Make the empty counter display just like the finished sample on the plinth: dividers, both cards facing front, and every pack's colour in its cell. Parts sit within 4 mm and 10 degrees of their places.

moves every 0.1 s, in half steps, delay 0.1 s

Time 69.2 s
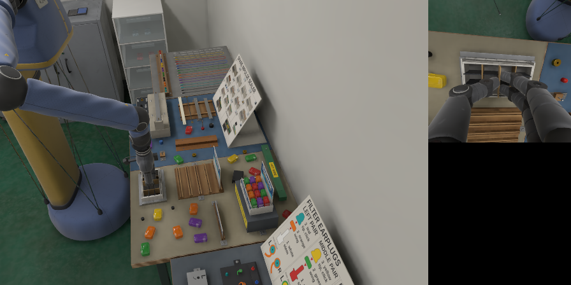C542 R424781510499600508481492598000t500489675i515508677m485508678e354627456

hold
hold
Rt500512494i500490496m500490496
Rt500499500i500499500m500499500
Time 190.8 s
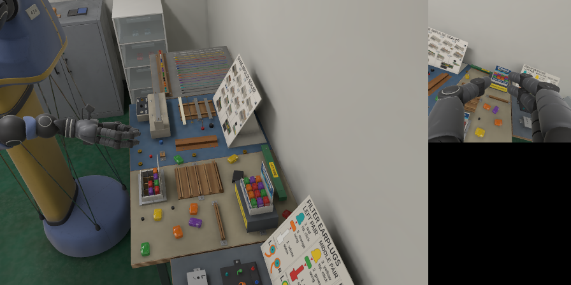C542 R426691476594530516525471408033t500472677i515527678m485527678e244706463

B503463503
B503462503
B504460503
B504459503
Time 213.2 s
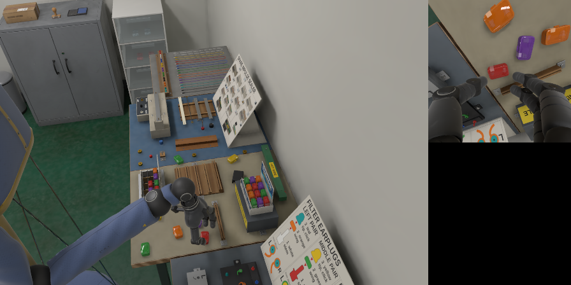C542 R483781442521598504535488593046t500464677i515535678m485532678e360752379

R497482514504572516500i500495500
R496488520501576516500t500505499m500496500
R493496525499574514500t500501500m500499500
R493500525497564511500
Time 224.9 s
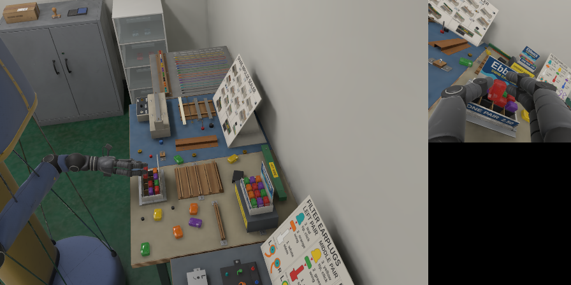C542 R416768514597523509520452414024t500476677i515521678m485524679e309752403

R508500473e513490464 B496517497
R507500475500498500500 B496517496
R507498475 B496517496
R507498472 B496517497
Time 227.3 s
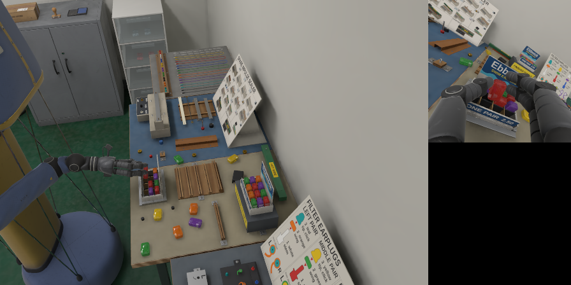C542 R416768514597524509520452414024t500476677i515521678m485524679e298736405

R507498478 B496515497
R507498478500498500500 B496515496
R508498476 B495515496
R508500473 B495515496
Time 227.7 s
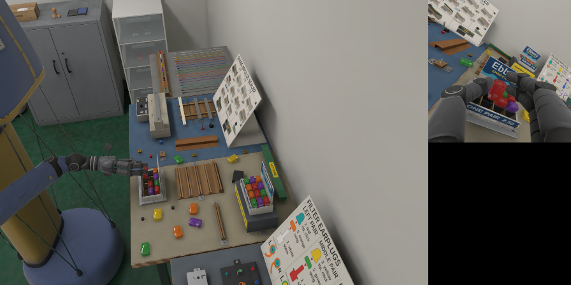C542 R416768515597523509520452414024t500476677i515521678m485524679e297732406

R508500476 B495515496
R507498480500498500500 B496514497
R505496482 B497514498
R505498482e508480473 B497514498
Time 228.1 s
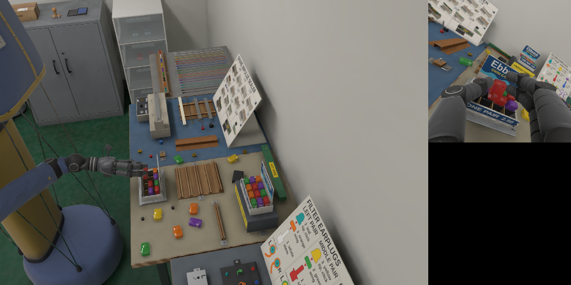C542 R416768514597524509520453414024t500476677i515521678m485524679e294728408

R504498483 B497514497
R504498480499498499500 B497513497
R504498480 B498513498
R505496479500498500500 B497513498
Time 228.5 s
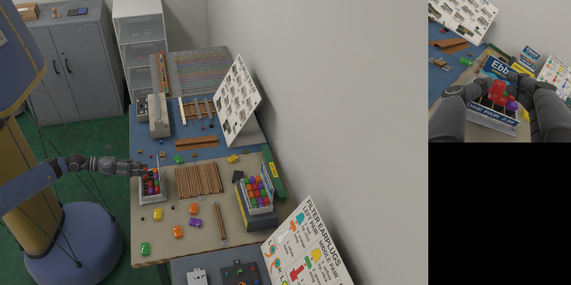C542 R416768514597523509520452415024t500476677i515521678m485524679e293725409

R505498482 B497512497
R504498483 B497512497
R505498482 B497512498
R505496482 B497512498
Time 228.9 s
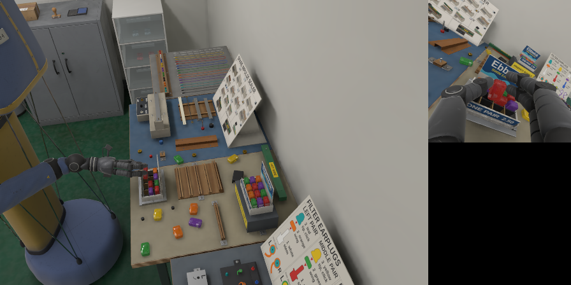C542 R416768514597523509520452414024t500476677i515521678m485524679e291722410

R504496483500498500500 B497511497
R503498486 B497511497
R505498485e508482479 B497511498
R503498486 B498510498
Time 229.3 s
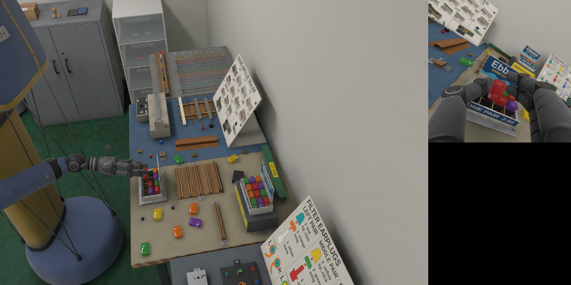C542 R416768514597523509520452414024t500476677i515521678m485524679e289718412

R503498486 B498509498
R503498486 B498509498
R501496486500498500500 B498509498
R501496489 B497509498
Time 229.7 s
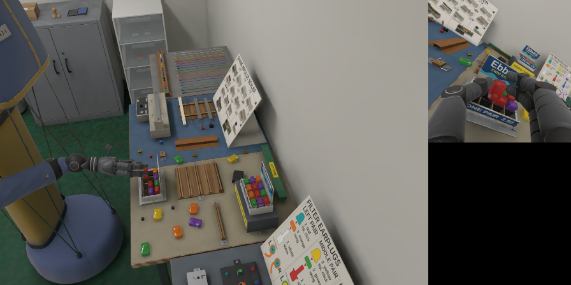C542 R417768514597523509519452414024t500476677i515521678m485524679e289716413

R503498489 B497509498
R502498490 B498508499
R502498490 B498507499
R503498489 B498507498
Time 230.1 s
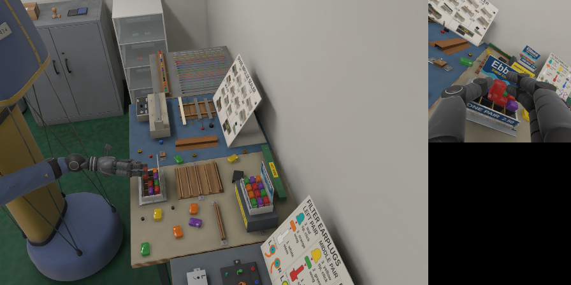C542 R416768514597523509520452414024t500476677i515521678m485524679e287713415

R502498490 B499507498
R502496493 B499506499
R502496493499498501500 B498506499
R500498492 B498506499
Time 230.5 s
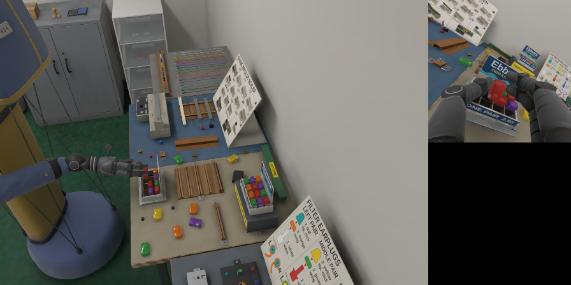C542 R417768514597524509519452414024t500476677i515521678m485524679e286712416

R500498494 B499505499
R502498496 B499505499
R500498494 B499504499
R499496496 B499504499
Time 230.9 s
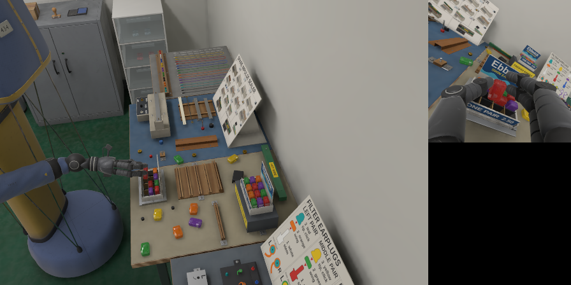C542 R416768514597524509520452415024t500476677i515521678m485524679e285710417

R500496497 B499503499
R500498497 B499503499
hold
R499498499 B500502500
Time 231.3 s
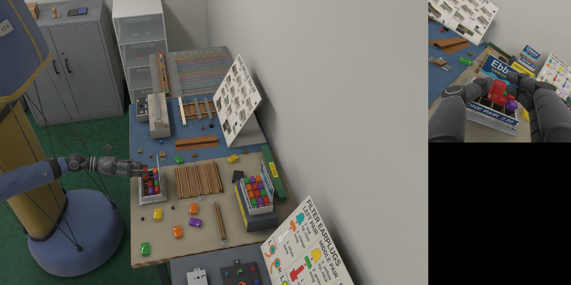C542 R416768514597524509520452414024t500476677i515521678m485524679e285709417

B500502500
hold
R499496501 B500501500
hold
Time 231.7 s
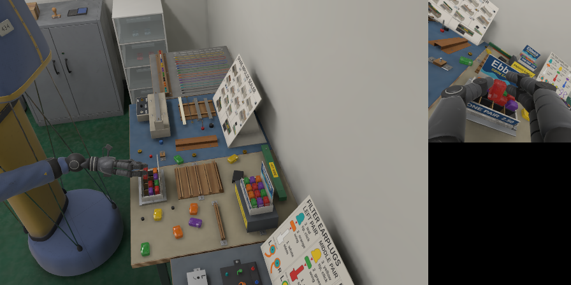C542 R416768514597524509520452414024t500476677i515521678m485524679e284709418

hold
R504502507
R509510510500498497500
R512514508
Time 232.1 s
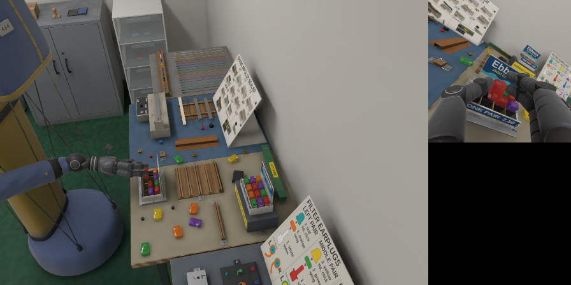C542 R417769515597524509520452414024t500476677i515521678m485524679e285709418

R511514503
R510514502
R506510503
R505506506
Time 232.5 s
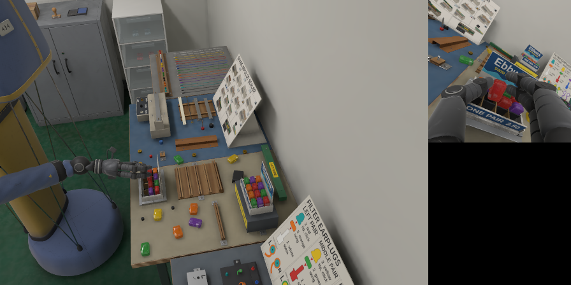C542 R420772515597523510520452415024t500476677i515521678m485524679e286711420

R507504510
R504504510
R500502506503500500500
R496502498511500498500
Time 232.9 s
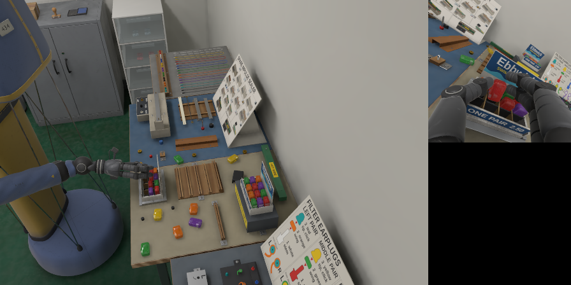C542 R421774517597523510520452414024t500476677i515521678m485524679e287713422

R493504493519498494500
R491508487523498493500
R492510485524498494500e495492491
R495506491516498496500
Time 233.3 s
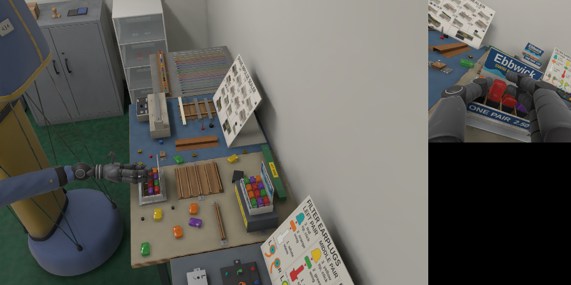C542 R420776514598517514519465408024t500476677i515521678m485524679e285712421

hold
hold
hold
Rt500501500m500499500
Rt500501500m500499500
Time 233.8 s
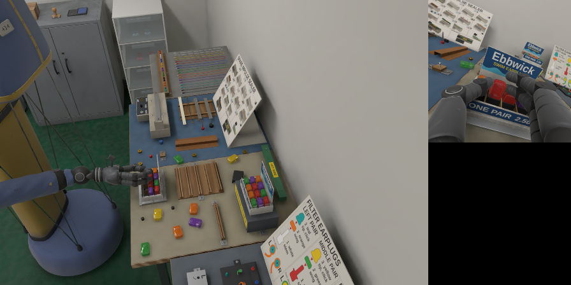C542 R420776514598516515519469407024t500476677i515521678m485524679e285712420

R500496503t500498500i500502500m500502500
Rt500497500i500503500m500503500
Rt500496500i500505500m500504500
Rt500495499i500505500m500504499
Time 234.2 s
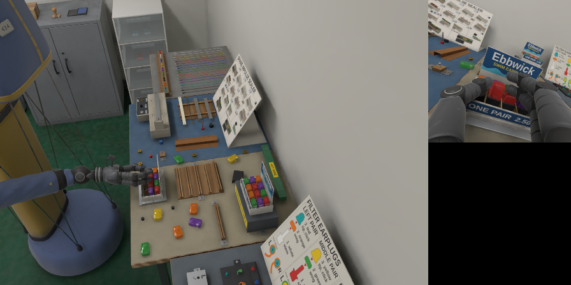C542 R420776514598516515519469407028t500474677i515523678m485526679e285712420

Ri500504500
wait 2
Ri500501500m500499500
R497496500m500499500
R496494501
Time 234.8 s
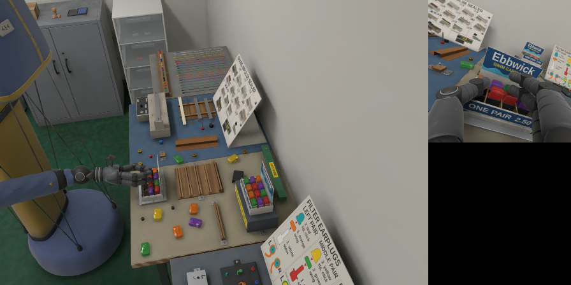C542 R420776514598516515519469407037t500470676i515528678m485529678e285712420

R496488501499500499500
R493482498493496498500
R493474495482488501500
R499464493469480504500
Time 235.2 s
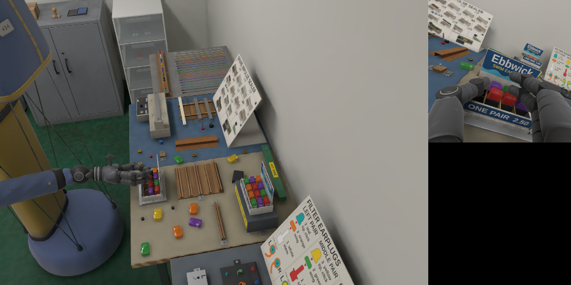C542 R419775514598515515520468407036t500470676i515529678m485528678e285710419

R505458487457472504500
R509456486448464502500
R514454482442456499500e535382425
R519456480441452497500e537378431
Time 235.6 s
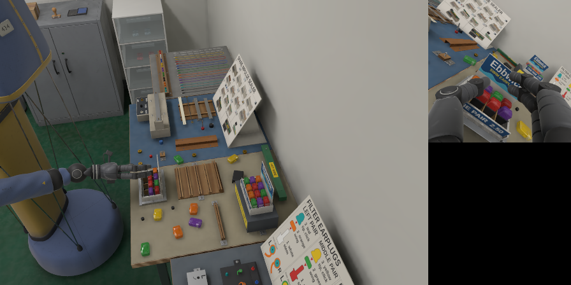C542 R420766511593524528537441428036t500470676i515529678m485528678e289694406

R522458477441450495500
R524458476442450493500
R525460474444446489500
R530462473445444485500
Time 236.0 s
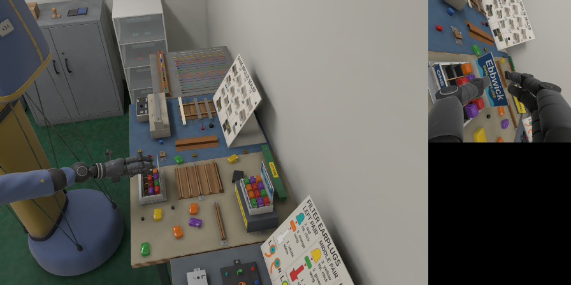C542 R425758507581537545551417477036t500470676i515529678m485528678e295671394

R534466469447444483500
R537468466449442479500
R540470466450440475500
R541472465450440472500
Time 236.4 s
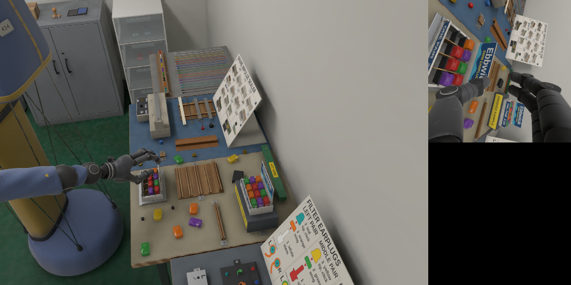C542 R432751500566548558536412532036t500470676i515529678m485528678e300658390

R543476464452440471500e548468499
R544480465453440470500
R546484464453440467500
R546488464453440464500
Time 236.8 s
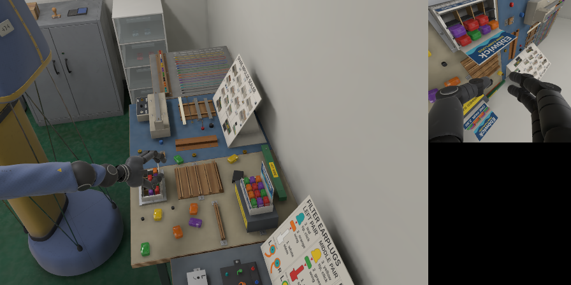C542 R441747492550557565493428569036t500470676i515529678m485528678e310651389

R547490465453438464500
R545494467453438464500
R544498468455440465500
R544502468455440465500e573476520
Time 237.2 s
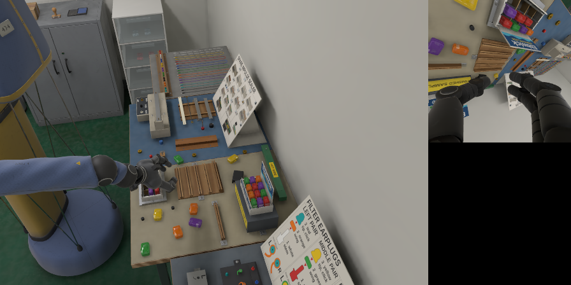C542 R451746484538567564443463573036t500470676i515529678m485528678e322648392

R542506469455436468500
R541510471456436470500
R538514473457436471500
R535516473457436474500
